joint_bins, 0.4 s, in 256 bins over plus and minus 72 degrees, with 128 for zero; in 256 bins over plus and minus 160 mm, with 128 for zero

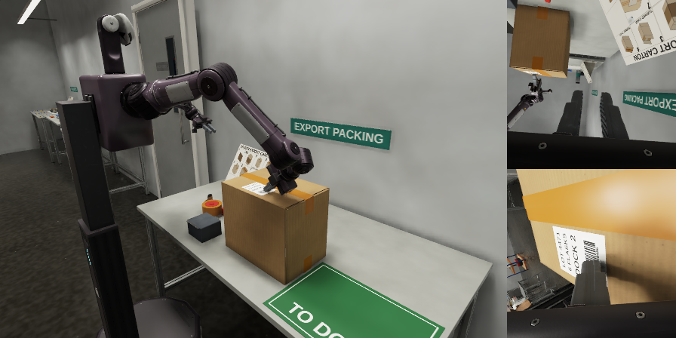R joints -51 115 -23 69 43 78 -23, 363 -504 315, 0 75 -66, 0 -66 -75, 0. L joints 84 51 -100 58 -42 65 37, 617 239 391, 10 -90 -42, 99 11 0, 20. Torso joints 896. Base. Camera -322 -1241 725, 61 73 -32, 76 -65 -3

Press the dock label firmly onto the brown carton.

145 129 117 129 130 135 133 0 128 128 128 128 128 128 128 46 128 128 128 128
